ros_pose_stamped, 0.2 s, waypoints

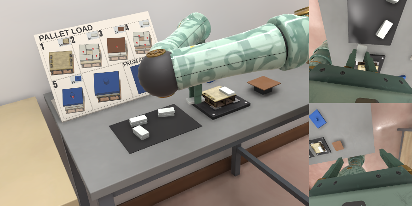R 425 -181 345, 0 0 -100, 0 -100 0, 110. L 394 317 77, 1 0 -100, 99 -17 0, 25. Camera -325 794 539, 79 -37 -48, -47 -88 -9
right_pose: {position: {x: 0.4249, y: -0.1808, z: 0.3454}, orientation: {x: 1.000, y: 0.000, z: 0.000, w: 0.000}}
right_gripper: {position: 0.1100}
left_pose: {position: {x: 0.3936, y: 0.3171, z: 0.0770}, orientation: {x: 0.765, y: 0.644, z: 0.003, w: 0.000}}
left_gripper: {position: 0.0249}

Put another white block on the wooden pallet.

right_pose: {position: {x: 0.4251, y: -0.1809, z: 0.3453}, orientation: {x: 1.000, y: 0.000, z: 0.000, w: 0.000}}
left_pose: {position: {x: 0.3990, y: 0.2620, z: 0.0764}, orientation: {x: 0.737, y: 0.676, z: 0.002, w: 0.000}}
left_gripper: {position: 0.0170}
